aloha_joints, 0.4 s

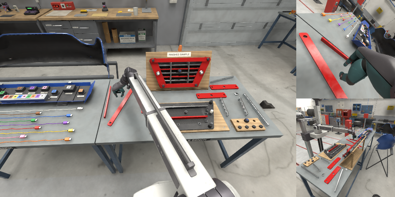R joints -19 86 286 35 -76 -77, 759 357 70, 0 -1 -100, -1 100 -1, 7, tips 15 29 122, 15 66 123, 7 36 87, -9 32 78, -18 32 70. Torso joints 695. Base. Head -3 47. Camera 34 170 803, 68 -4 -73, -5 -100 0
[-0.327, 1.505, 0.286, 0.619, -1.325, -1.350, 0.08, 0.015, 0.029, 0.122, 0.015, 0.066, 0.123, 0.007, 0.036, 0.087, -0.009, 0.032, 0.078, -0.018, 0.032, 0.070, 0.695, 0.000, 0.000, 0.000, -0.053, 0.818]

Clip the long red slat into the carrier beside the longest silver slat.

[-0.325, 1.505, 0.286, 0.620, -1.326, -1.352, 0.07, 0.015, 0.029, 0.122, 0.015, 0.066, 0.123, 0.007, 0.036, 0.087, -0.009, 0.032, 0.077, -0.018, 0.032, 0.071, 0.695, 0.026, 0.077, -0.001, -0.053, 0.818]
